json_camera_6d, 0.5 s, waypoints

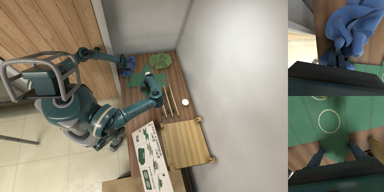R 28 -54 1304, -7 41 91, 100 3 7, 83. L -185 -257 1379, -3 14 99, 99 11 1, 5. Base. Camera 1179, 4 -41 -91
{"right": {"position": [0.028, -0.054, 1.304], "rotation": [0.000, -0.912, 0.411, 0.997, 0.030, 0.067], "gripper": 0.083}, "left": {"position": [-0.185, -0.257, 1.379], "rotation": [0.103, -0.984, 0.147, 0.994, 0.106, 0.014], "gripper": 0.005}, "base": [0.000, 0.000, 0.000]}

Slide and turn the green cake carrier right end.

{"right": {"position": [0.028, -0.054, 1.303], "rotation": [0.000, -0.911, 0.413, 0.994, 0.045, 0.099], "gripper": 0.074}, "left": {"position": [-0.184, -0.257, 1.379], "rotation": [0.103, -0.984, 0.147, 0.994, 0.106, 0.014], "gripper": 0.000}, "base": [0.000, 0.000, -0.001]}
